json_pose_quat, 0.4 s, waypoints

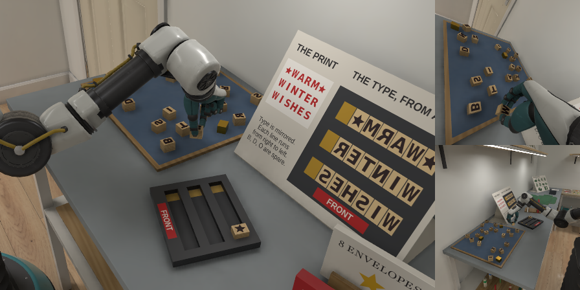R 575 -353 71, 0 0 -100, 78 63 0, 17, tips 15 30 124, 24 61 126, 6 63 125, -10 41 58, -21 39 53. Base. Camera 66 -984 635, 54 59 -60, 77 -64 6
{"arm": {"position": [0.575, -0.353, 0.071], "rotation": [0.000, -0.431, -0.902, 0.003], "gripper": 0.017, "thumb": [0.015, 0.030, 0.124], "index": [0.024, 0.061, 0.126], "middle": [0.006, 0.063, 0.125], "ring": [-0.010, 0.041, 0.058], "little": [-0.021, 0.039, 0.053]}, "base": [0.000, 0.000, 0.000]}

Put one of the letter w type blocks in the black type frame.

{"arm": {"position": [0.556, -0.403, 0.071], "rotation": [0.005, -0.683, -0.730, -0.002], "gripper": 0.002, "thumb": [0.016, 0.045, 0.120], "index": [0.023, 0.053, 0.123], "middle": [0.006, 0.057, 0.122], "ring": [-0.010, 0.042, 0.056], "little": [-0.021, 0.040, 0.052]}}
